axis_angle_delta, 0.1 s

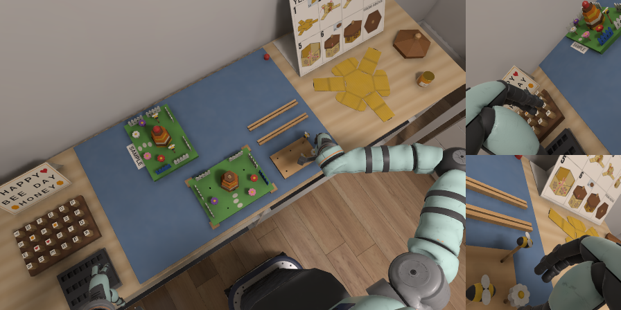R 467 -351 86, 0 0 -100, 71 -70 0, 39, tips 13 14 105, 20 64 105, 6 65 106. L 418 353 251, 0 0 -100, -100 0 0, 81, tips 13 10 103, 18 -89 104, 3 -89 105. Base. Camera 304 80 1098, 27 -17 -95, -52 -85 0

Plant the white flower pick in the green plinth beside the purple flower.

right position: 0.2 0.0 -1.3; rotation: -0.01 0.11 -0.99 0.5; gripper: 3.3; thumb: 0.0 0.2 0.0; index: 0.0 -0.2 0.0; middle: 0.0 -0.2 -0.1
left position: 0.0 0.0 0.0
base: 0.0 0.0 0.0
